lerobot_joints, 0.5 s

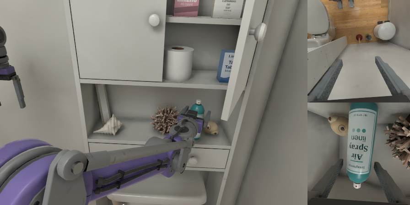R joints 32 15 113 -90 -10 93, 617 -516 1183, 93 -37 -9, 37 93 1, 76. L joints 0 57 29 0 84 0, 553 177 1210, 0 0 -100, 0 100 0, 80. Torso joints 319. Camera -78 -355 1551, 90 2 -44, 3 -100 4
{"right_j1.pos": 31.6, "right_j2.pos": 15.1, "right_j3.pos": 113.2, "right_j4.pos": -90.2, "right_j5.pos": -10.0, "right_j6.pos": 92.6, "right_grip.pos": 95, "left_j1.pos": 0.0, "left_j2.pos": 56.9, "left_j3.pos": 29.1, "left_j4.pos": 0.1, "left_j5.pos": 84.5, "left_j6.pos": 0.0, "left_grip.pos": 100, "t1.pos": 319.5}

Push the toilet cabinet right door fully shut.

{"right_j1.pos": 33.6, "right_j2.pos": 4.7, "right_j3.pos": 114.5, "right_j4.pos": -90.4, "right_j5.pos": -12.0, "right_j6.pos": 92.7, "right_grip.pos": 88, "left_j1.pos": 0.0, "left_j2.pos": 56.9, "left_j3.pos": 29.1, "left_j4.pos": 0.1, "left_j5.pos": 84.5, "left_j6.pos": 0.0, "left_grip.pos": 100, "t1.pos": 319.5}
